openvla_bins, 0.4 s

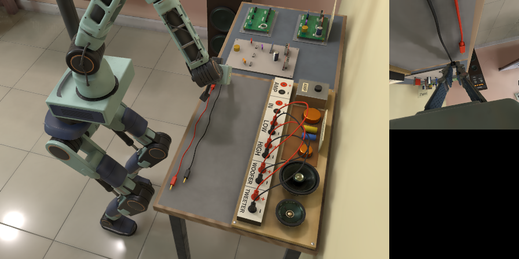R 105 -200 1337, 26 -13 96, -96 -17 24, 11. Base. Camera 1801, -5 -63 -77

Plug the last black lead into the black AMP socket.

133 109 102 88 124 93 0 128 128 128
